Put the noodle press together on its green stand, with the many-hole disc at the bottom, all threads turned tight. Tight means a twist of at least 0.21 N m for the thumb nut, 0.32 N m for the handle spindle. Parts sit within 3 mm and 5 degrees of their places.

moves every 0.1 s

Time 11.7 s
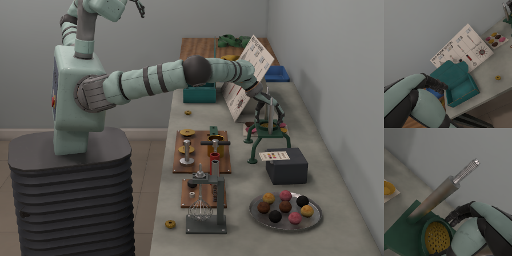C522 R570677695500600500598500481063t513501604i518578605m503577605e505614639 L439607814500600499404500472080t513510603i518411604m503410605e372618829

Rt500496500
Rt500499500m500501500
R496495500500501500500
R491490501500502500500
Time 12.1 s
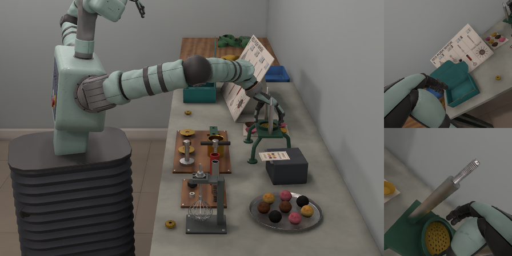C522 R569677695500600500598500481070t512498604i518581605m503581605e505613639 L439607814500600499404499472080t513510603i518411604m503410605e372618829

R480489502500504500500
R466492504500507500500
R455496502500509500500
R448498498500510500500
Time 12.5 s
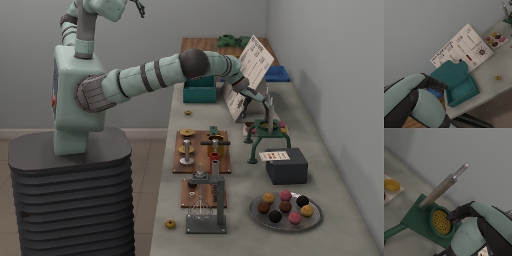C522 R556674697501600500596499471070t512498604i518581605m503581605e503607637 L439607814500600499404499472080t513510603i518411604m503410605e372618829

R447501491499510501500
R448505485499510501500
R452508480500510501500
R457511477500510501500
